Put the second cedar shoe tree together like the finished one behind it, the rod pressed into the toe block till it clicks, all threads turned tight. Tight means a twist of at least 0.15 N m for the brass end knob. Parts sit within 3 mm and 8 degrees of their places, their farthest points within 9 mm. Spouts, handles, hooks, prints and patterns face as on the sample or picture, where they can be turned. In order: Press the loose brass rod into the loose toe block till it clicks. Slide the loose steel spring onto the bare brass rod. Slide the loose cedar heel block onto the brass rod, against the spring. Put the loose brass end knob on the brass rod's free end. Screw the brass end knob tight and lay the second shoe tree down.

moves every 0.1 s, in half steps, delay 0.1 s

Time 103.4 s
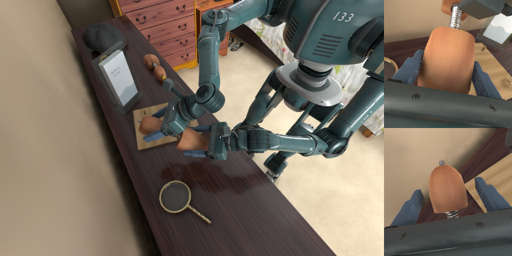C553 R466616338417556501510514599086e518577413 L492629334406527520519493598075e614642336

R530454505
R537444505501496498500
R536442507500492494500
R527456514499484487500
R516472519498474478500
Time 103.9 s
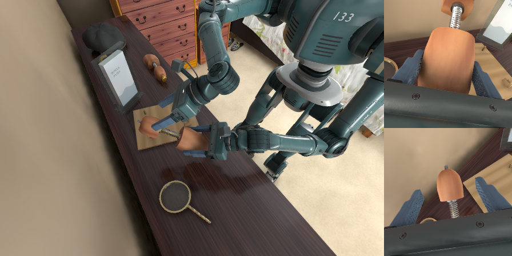C553 R475602340420560495504514599086e515569418 L493628334406527520519493598075e614642336

R504492525497462469500
R494506528494454464472
R488516532490448464500
R487520536487444467500
R486528537486444475500
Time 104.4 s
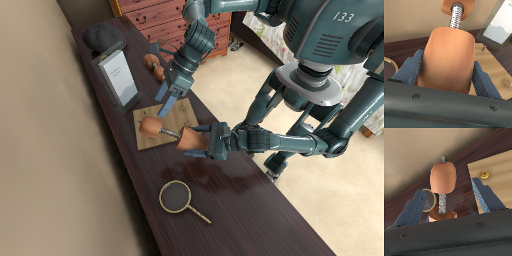C553 R474604348452578461467525591067e504573444 L492629334406527520519493598075e614642336

R483536541481442482500
R478550543478442492500
R471560545477446504500
R467574543476450519500
R467584537475456531500
